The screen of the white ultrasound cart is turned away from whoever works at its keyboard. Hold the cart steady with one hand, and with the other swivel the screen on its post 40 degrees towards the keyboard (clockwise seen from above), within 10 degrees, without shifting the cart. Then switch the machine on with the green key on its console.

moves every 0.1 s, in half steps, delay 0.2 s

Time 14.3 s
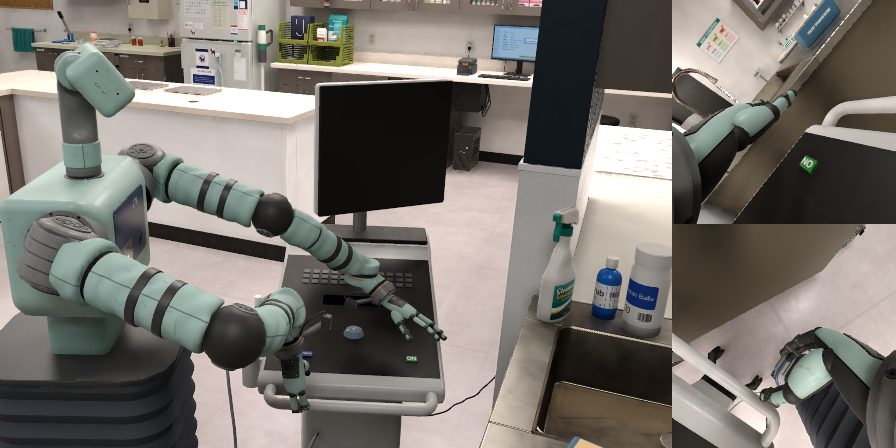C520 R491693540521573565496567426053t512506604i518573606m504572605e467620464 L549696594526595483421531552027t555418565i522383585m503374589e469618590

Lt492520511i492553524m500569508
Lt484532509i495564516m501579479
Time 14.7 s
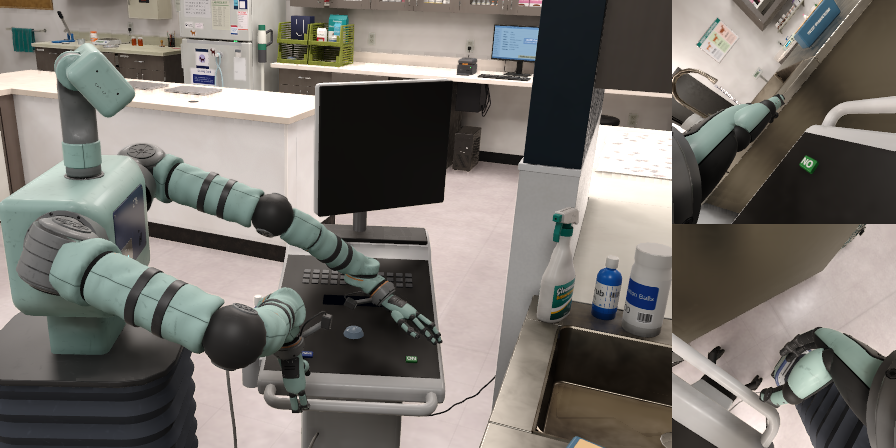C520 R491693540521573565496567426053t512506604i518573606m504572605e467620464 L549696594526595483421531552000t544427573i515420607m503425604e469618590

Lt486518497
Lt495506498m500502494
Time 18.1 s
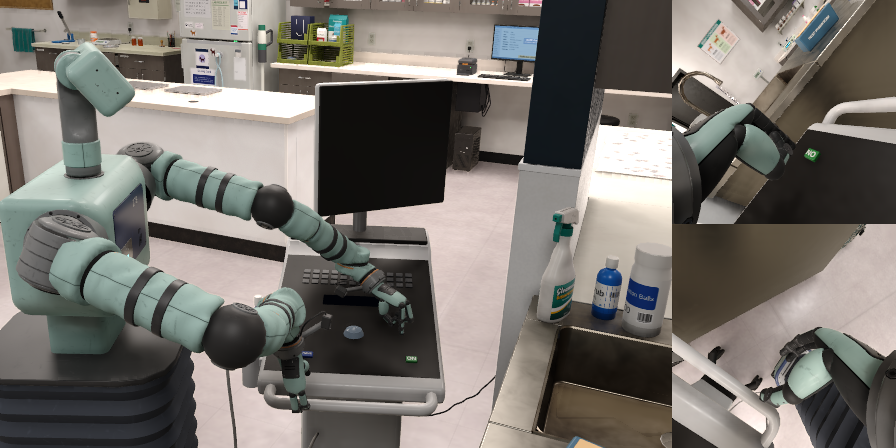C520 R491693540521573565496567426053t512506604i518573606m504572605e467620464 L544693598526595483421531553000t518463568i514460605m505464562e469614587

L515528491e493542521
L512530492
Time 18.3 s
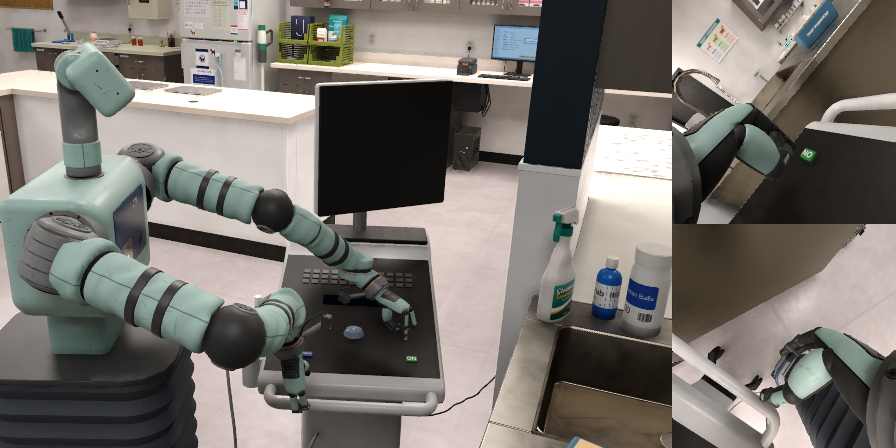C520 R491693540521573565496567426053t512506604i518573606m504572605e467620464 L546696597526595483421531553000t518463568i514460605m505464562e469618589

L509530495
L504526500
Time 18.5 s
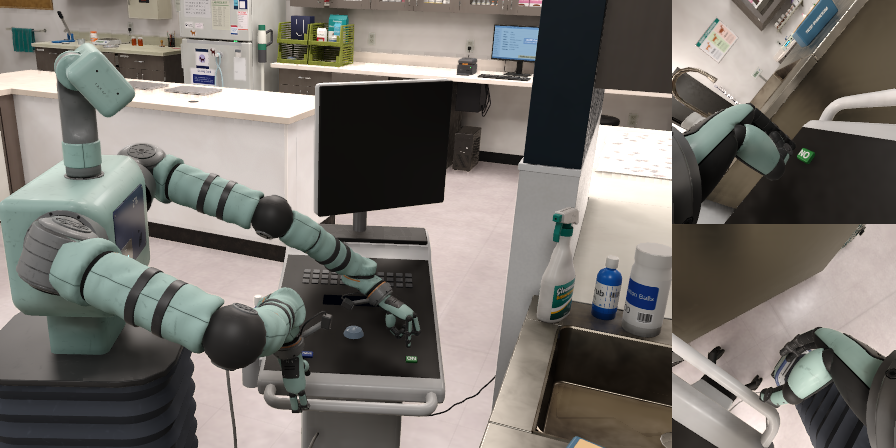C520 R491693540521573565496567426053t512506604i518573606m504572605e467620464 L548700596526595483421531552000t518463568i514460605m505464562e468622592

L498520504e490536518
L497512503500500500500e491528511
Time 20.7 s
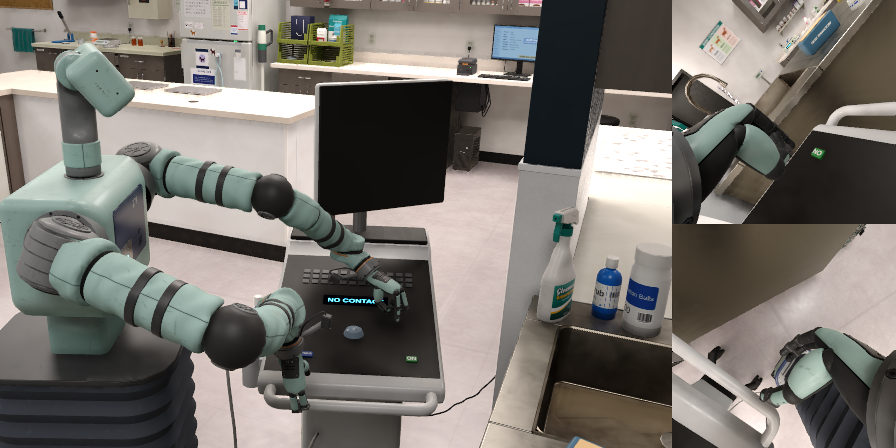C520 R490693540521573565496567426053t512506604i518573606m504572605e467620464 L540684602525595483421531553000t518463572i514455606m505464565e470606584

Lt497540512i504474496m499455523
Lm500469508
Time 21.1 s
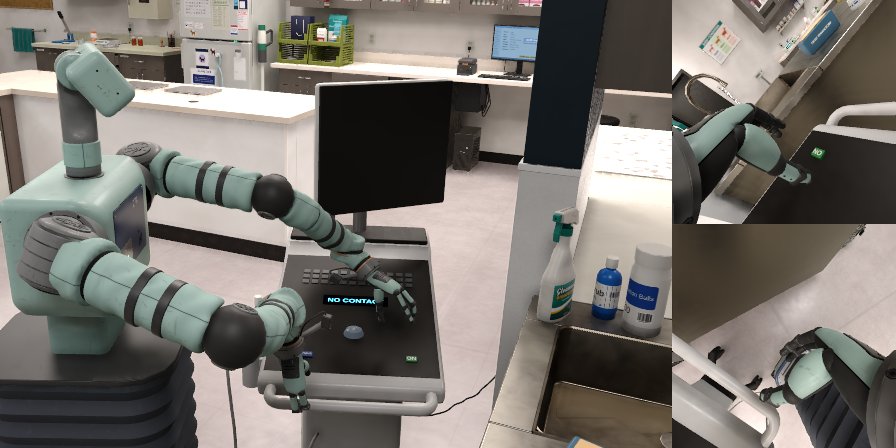C520 R491693540521573565496567426053t512506604i518573606m504572605e467620464 L540685602525595483421531553078t513507604i517414605m503418606e470606584

hold
hold
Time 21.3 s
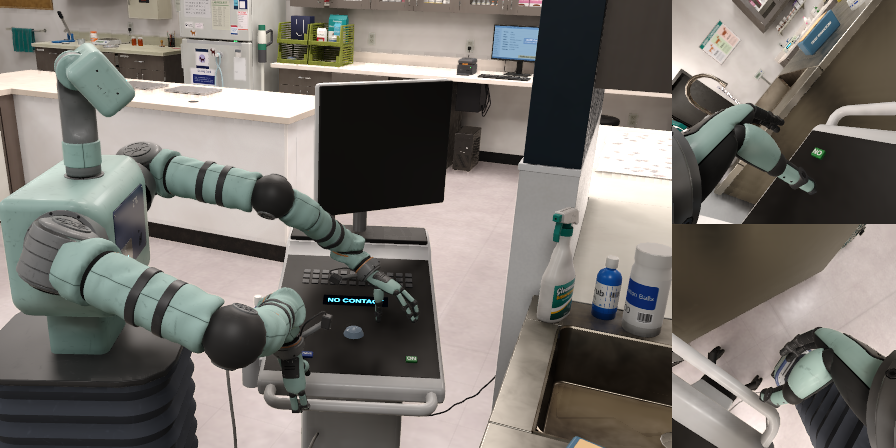C520 R491693540521573565496567426053t512506604i518573606m504572605e467620464 L540684602525595483421531553081t513510603i518411604m503412606e470606584

hold
hold
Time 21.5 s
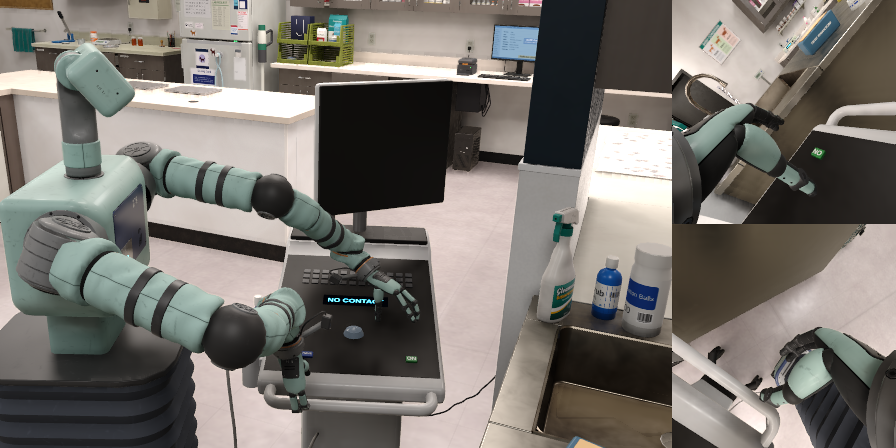C520 R491693540521573565496567426053t512506604i518573606m504572605e467620464 L540684602525595483421531553081t513511603i518411604m503411605e470606584

hold
hold
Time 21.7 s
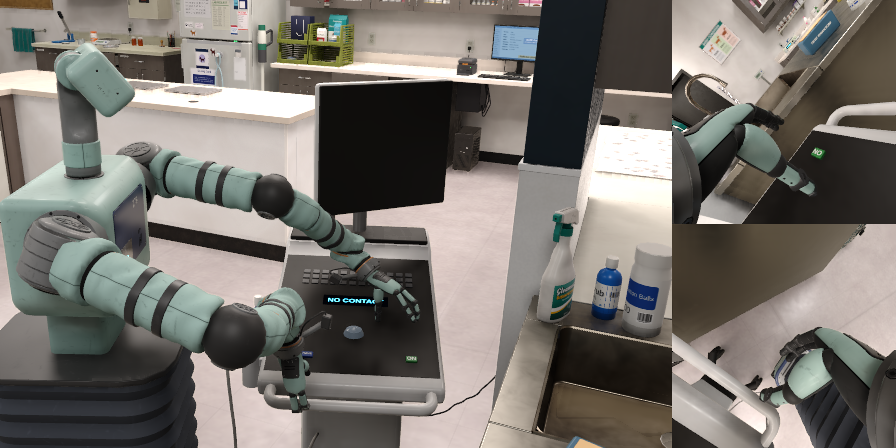C520 R491693540521573565496567426053t512506604i518573606m504572605e467620464 L540684602525595483421531553081t513511603i518411604m503411605e470606584

hold
hold
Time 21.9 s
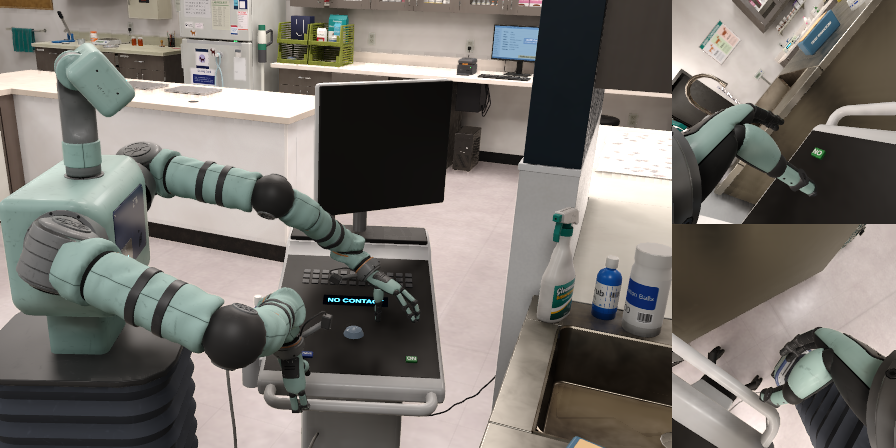C520 R491693540521573565496567426053t512506604i518573606m504572605e467620464 L540684602525595483421531553081t513511603i518411604m503411605e470606584

hold
hold
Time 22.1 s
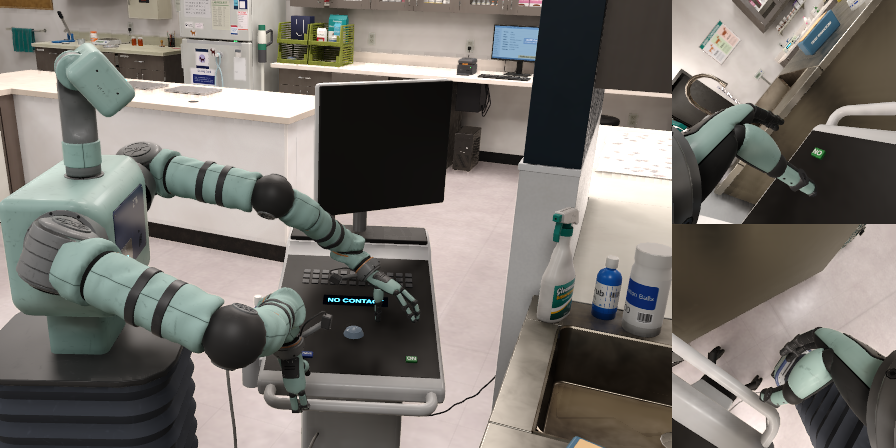C520 R491693540521573565496567426053t512506604i518573606m504572605e467620464 L540684602525595483421531553081t513511603i518411604m503411605e470606584

done
